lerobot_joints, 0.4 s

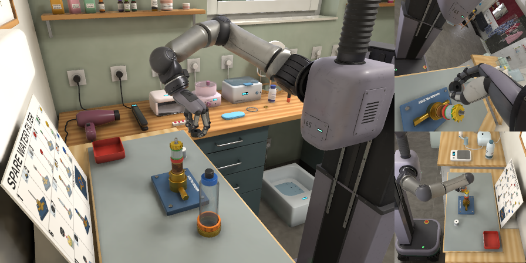R joints 132 52 49 103 -31 -77 -89, 403 -130 195, 1 -1 -100, -52 86 -1, 21, tips 11 21 104, 20 54 105, 6 56 105, -9 36 47. Torso joints 790. Base. Camera 652 501 533, -33 -83 -45, -93 37 -1
{"j1.pos": 131.7, "j2.pos": 52.3, "j3.pos": 49.2, "j4.pos": 102.8, "j5.pos": -30.6, "j6.pos": -76.9, "j7.pos": -89.3, "grip.pos": 26, "thumb_x.pos": 11.1, "thumb_y.pos": 21.4, "thumb_z.pos": 104.2, "index_x.pos": 20.0, "index_y.pos": 54.3, "index_z.pos": 105.1, "middle_x.pos": 5.5, "middle_y.pos": 55.9, "middle_z.pos": 105.4, "ring_x.pos": -8.7, "ring_y.pos": 35.8, "ring_z.pos": 47.3, "t1.pos": 790.3, "forward.pos": 0.0, "left.pos": 0.0, "turn_left.pos": 0.0}

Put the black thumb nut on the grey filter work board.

{"j1.pos": 137.2, "j2.pos": 66.7, "j3.pos": 33.3, "j4.pos": 123.9, "j5.pos": -47.7, "j6.pos": -48.3, "j7.pos": -62.4, "grip.pos": 7, "thumb_x.pos": 14.0, "thumb_y.pos": 42.4, "thumb_z.pos": 98.2, "index_x.pos": 18.2, "index_y.pos": 43.7, "index_z.pos": 101.6, "middle_x.pos": 4.9, "middle_y.pos": 45.4, "middle_z.pos": 100.6, "ring_x.pos": -8.6, "ring_y.pos": 35.9, "ring_z.pos": 47.3, "t1.pos": 790.7, "forward.pos": -0.1, "left.pos": -0.1, "turn_left.pos": 0.0}
